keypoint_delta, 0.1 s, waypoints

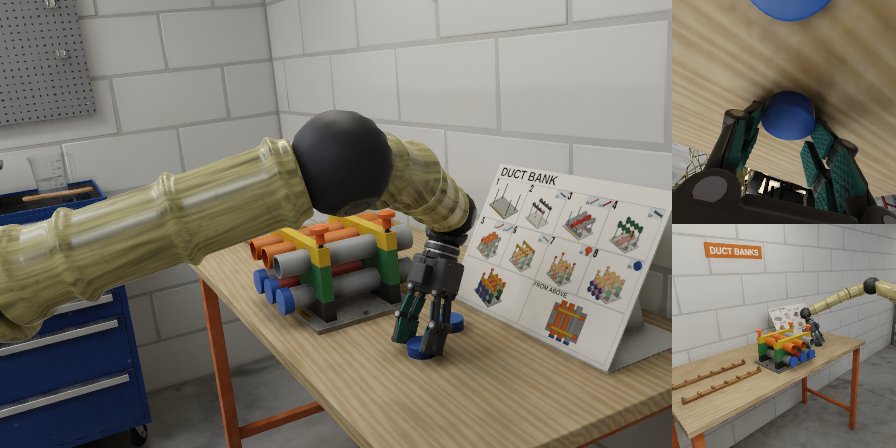R 94 496 1037, -36 88 -31, 65 0 -76, 54. Base. Camera 526, -3 25 97, 99 10 0

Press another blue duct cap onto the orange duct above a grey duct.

R500500501507500490494499507 B500500501
